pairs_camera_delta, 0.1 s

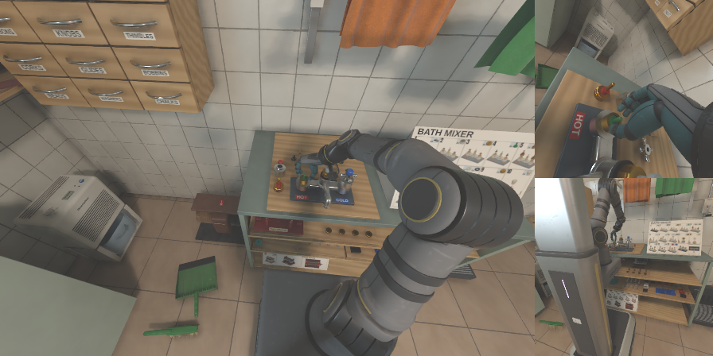R 136 -10 704, 0 63 77, -83 -44 36, 26, tips 13 20 105, 18 59 105, 3 59 105. Base. Camera 1405, 0 -63 -77

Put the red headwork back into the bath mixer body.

position x=-13 y=-13 z=-14 rotation rx=+0.0 ry=-0.1 rz=-0.2 grip=+27 thumb thumb_x=+0 thumb_y=-14 thumb_z=+0 index index_x=+0 index_y=+14 index_z=+0 middle middle_x=+0 middle_y=+14 middle_z=+0 | base forward=+0 left=+0 turn_left=+0.0
